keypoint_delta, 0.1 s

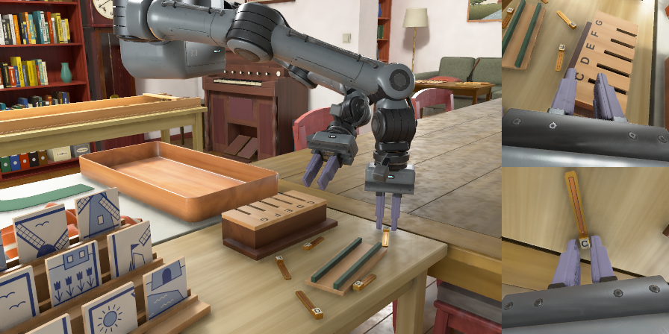R 276 380 923, 0 100 1, -96 -1 29, 19. L 131 300 971, -49 58 -65, -80 0 60, 27. Base. Camera 398, -1 26 96, 100 2 0

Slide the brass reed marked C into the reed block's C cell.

R500507500500500500500500500 L500500500 B500500500
